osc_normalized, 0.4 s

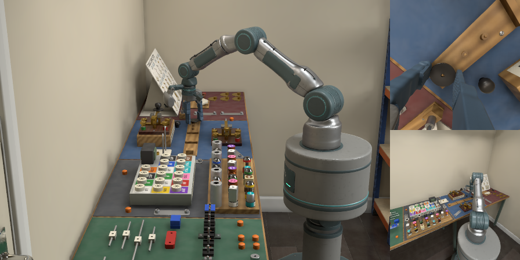R 512 -493 782, 0 -1 -100, 93 36 0, 48. Base. Camera 793 2131 1626, -11 -94 -32, -99 12 -1

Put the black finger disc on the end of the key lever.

[-0.123, 0.120, 0.217, 0.002, 0.002, -0.046, 0.05, 0.000, 0.000, 0.000]
